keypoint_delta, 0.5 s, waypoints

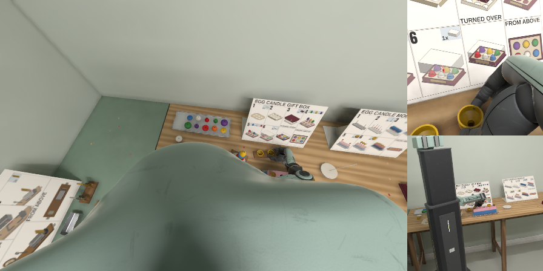R 447 849 286, -43 81 40, 68 0 73, 20, tips 19 28 148, 20 82 150, 8 53 83, -13 48 74. Base. Camera 1684, 0 90 44, 100 0 0

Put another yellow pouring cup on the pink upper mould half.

R500475500510500511490500489t501508499i501492498m500500494r500501495 B500500500
